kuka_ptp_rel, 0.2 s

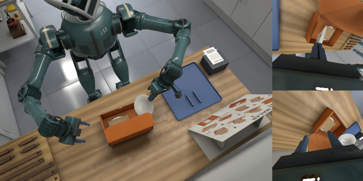R joints 86 31 -54 64 -87 105 -17, 572 -185 197, 0 42 -91, -80 55 25, 65. L joints 106 44 -92 82 -59 82 -127, 524 163 197, 3 -46 -89, 23 -86 46, 3. Torso joints 261. Base. Camera 910 -34 1121, -44 14 -89, 36 93 -3

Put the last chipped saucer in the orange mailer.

R: PTP_REL {A1 -0.02, A2 0.04, A3 0.02, A4 0.05, A5 0.02, A6 -0.01, A7 0.00}
L: PTP_REL {A1 -3.48, A2 -4.65, A3 2.81, A4 -0.89, A5 0.79, A6 -3.68, A7 -5.78}
L: GRIP(0.2)
